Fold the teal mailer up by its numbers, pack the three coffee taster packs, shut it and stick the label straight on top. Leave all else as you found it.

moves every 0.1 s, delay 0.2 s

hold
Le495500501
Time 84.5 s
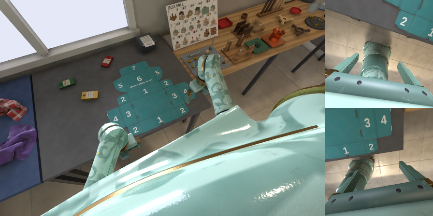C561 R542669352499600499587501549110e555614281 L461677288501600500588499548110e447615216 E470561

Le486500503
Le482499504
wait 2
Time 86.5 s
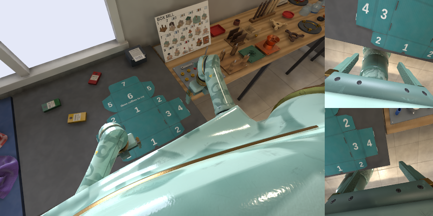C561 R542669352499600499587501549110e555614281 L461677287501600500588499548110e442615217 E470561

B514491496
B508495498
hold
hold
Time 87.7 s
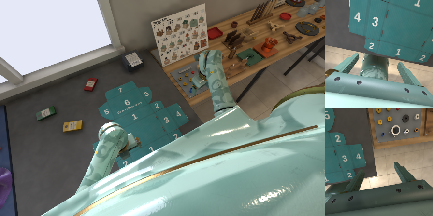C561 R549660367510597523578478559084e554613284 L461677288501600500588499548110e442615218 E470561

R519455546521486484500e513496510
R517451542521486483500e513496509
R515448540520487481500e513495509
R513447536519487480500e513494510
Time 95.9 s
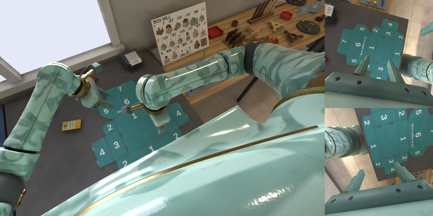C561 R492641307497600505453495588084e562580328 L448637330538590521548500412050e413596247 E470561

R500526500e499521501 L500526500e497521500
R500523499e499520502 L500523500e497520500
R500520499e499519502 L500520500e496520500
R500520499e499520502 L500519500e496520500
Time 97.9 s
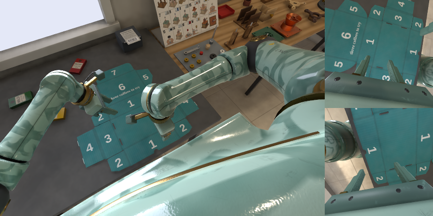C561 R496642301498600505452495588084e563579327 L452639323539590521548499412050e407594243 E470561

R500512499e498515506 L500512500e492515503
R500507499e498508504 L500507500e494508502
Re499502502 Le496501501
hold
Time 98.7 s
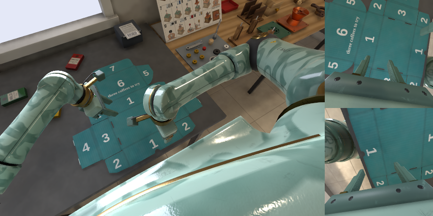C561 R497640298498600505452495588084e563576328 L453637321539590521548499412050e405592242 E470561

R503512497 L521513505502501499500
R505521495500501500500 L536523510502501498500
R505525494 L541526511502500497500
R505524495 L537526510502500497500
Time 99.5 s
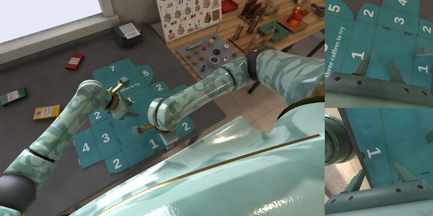C561 R499653296498600505453495588084e565583322 L473651326543587523547500412050e421597247 E470561

R500506500 L499509499
L499510499500500501500
hold
hold
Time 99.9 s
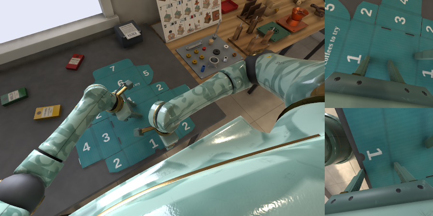C561 R499656296498600504452496588083e565584323 L474654327545586524547500412050e422598247 E470561

hold
R497503505
R495501509
R495498509
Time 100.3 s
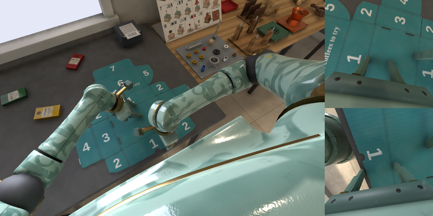C561 R499656296498600503452497588085e565583323 L474654327545586524547500412050e422598247 E470561

R496496506502501501500
R497494505
R497493505
hold
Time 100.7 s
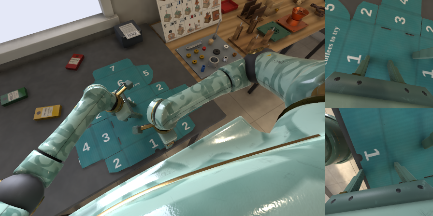C561 R499655298498600503453496588085e564583323 L474654327545586524547500412050e422598247 E470561

hold
R497502504
R498504503
R499505500
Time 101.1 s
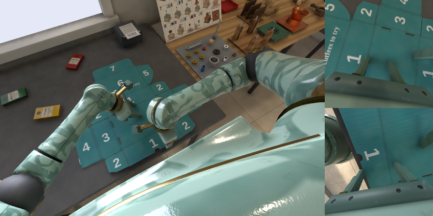C561 R499655298498600504453496588085e565583323 L474654327545586524547500412050e422598247 E470561

R501504497
R499502500
R497502505
R496499505
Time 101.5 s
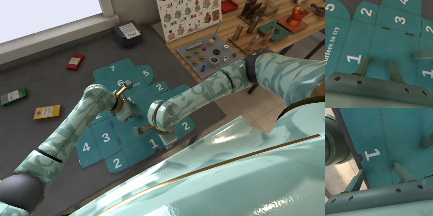C561 R499656297498600504453495588084e565583323 L474654327545586524547500412050e422598247 E470561

R497495505
R497491505
R496490506
R496488507
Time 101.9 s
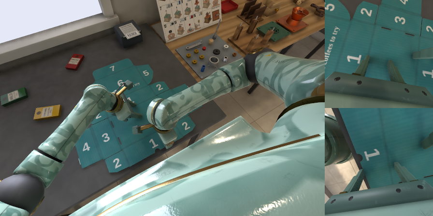C561 R499655298498600503453496588085e565583323 L474654327545586524547500412050e422598247 E470561

R495487508501501501495
R495486509
R494485511502500501491
R492485513
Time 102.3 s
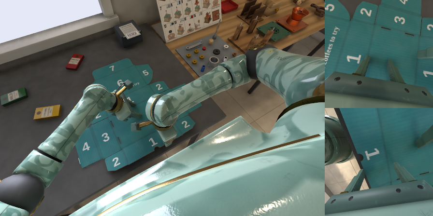C561 R498650299499600503453497588082e564580325 L473654328545586524547501412049e422598247 E470561

R493487511500501501491
R494488511
R494490514500500500482
R490493519
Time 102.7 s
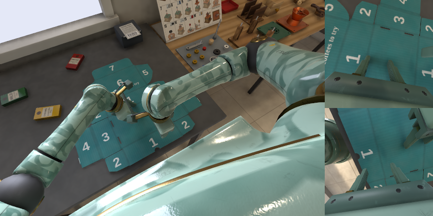C561 R495644304498600504453495588064e563577327 L473654328545586524547500412049e422598247 E470561

R487498524500500500489
R486507526
R489512522
R499504503
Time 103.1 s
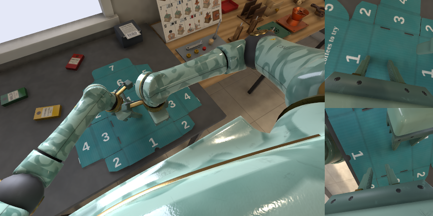C561 R490643313498600504453495588035e561575329 L473654327545586524547500412049e422598247 E470561

R510492483500500500491
R514493475498500499500
R513500477497500498490
R509508483497500498500
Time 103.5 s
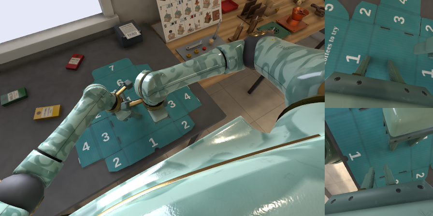C561 R492643309498600503453496588026e562575329 L473654328545586524547500412049e422598247 E470561

R506512489
R503509495499500500500
hold
hold
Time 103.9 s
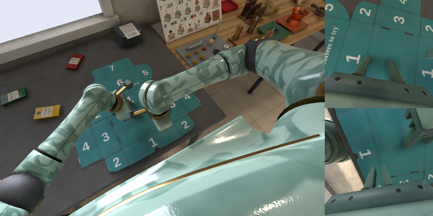C561 R495646304500600500453500588016e563577327 L473654327545586524547500412049e422598247 E470561

R500500501500500500484
hold
hold
hold
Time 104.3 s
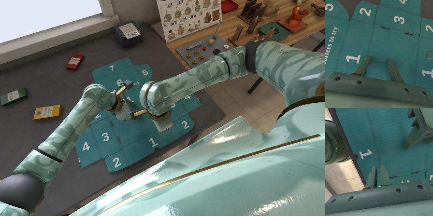C561 R495646304500600500453500588000e563577327 L473654328545586524547500412049e422598247 E470561

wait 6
R504480493502500501540
R509467485504499502540
R512490481503499502540
R511522481501500501540
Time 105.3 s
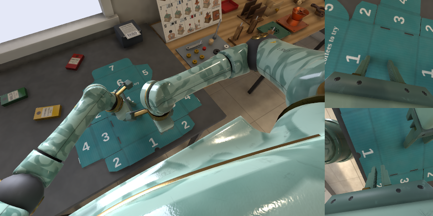C561 R497639301498600504453496588040e564574328 L473654328545586524547500412049e422598247 E470561

R506538491500500500532
R500539502
R498530504
R499519502500500500500
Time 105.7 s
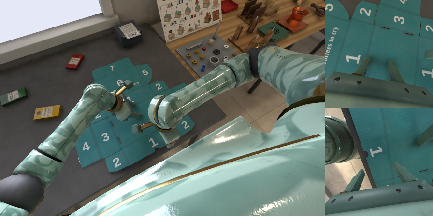C561 R499652297498600505452495588084e565582324 L473654327545586524547500412049e422598247 E470561

R500509501
R500506501
hold
hold
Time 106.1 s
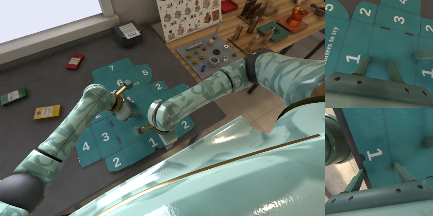C561 R499656297498600503452496588084e565583323 L473654328545586524547501412049e422598247 E470561

hold
R497503506
R495501510
R495498510
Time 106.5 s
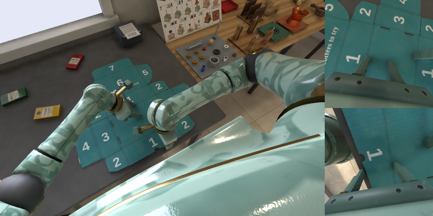C561 R499656297499600502452498588085e565583323 L473654328545586524547501412049e422598247 E470561

R497496506
R497494505
R497494505
R498495505
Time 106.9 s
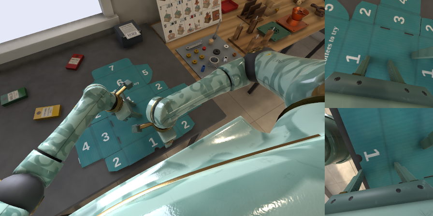C561 R498655299498600503452496588086e564582324 L473654328545586525547501412049e422598247 E470561

R498498504
R498502504
R498505503
R500505500
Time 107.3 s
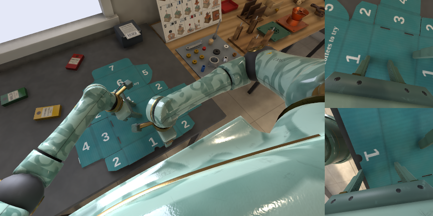C561 R498654299498600503452496588086e564582324 L473654328545586524547501412049e422598247 E470561

R502504497
R500502500
R497502505
R497499505
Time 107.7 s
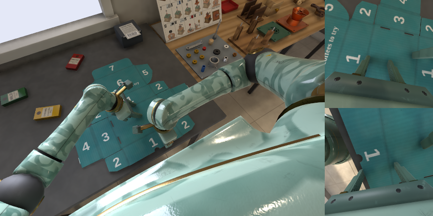C561 R498656298498600504452495588084e565583323 L473654327545586524547500412049e422598247 E470561

R497495505
R497491505
R497490506
R497489507
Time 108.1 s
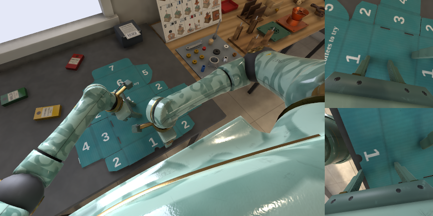C561 R498655299498600503452496588086e564583324 L473654328545586524547501412049e422598247 E470561

R496487508501501501494
R495486509
R494486511502500501488
R493486512
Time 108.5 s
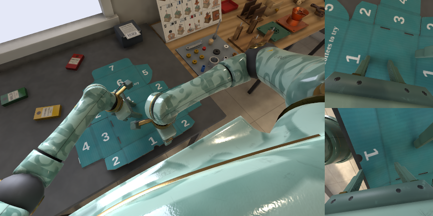C561 R497649300498600503452496588086e564580326 L473654328545586524547501412049e422598247 E470561

R492485514501501501479
R491487517
R490491520502501501480
R488495524
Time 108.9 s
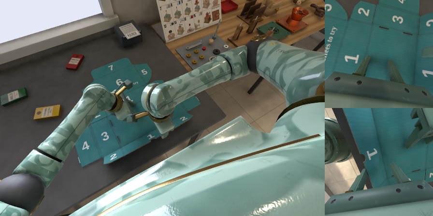C561 R495643304498600503452497588066e563576328 L473654328545586524547501412049e422598247 E470561

R486498527501500501489
R486507528
R488512525
R498504506
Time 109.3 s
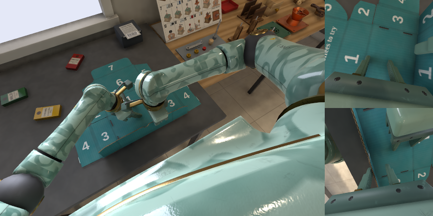C561 R490643314497600503452496588037e560575329 L473654328545586524547501412049e422598247 E470561

R509493486501500500490
R514493476499500499500
R514500477497500498489
R510508483497500498500
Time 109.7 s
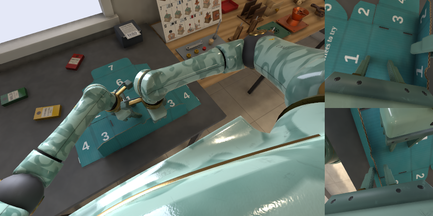C561 R491643312498600504452496588027e561575329 L473654328545586524547501412049e422598247 E470561

R506512489
R503509495
hold
hold
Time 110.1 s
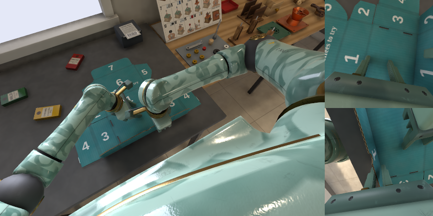C561 R495646305500600501452499588016e562577327 L473654328545586524547500412049e422598247 E470561

R500500501499500500484
hold
hold
hold
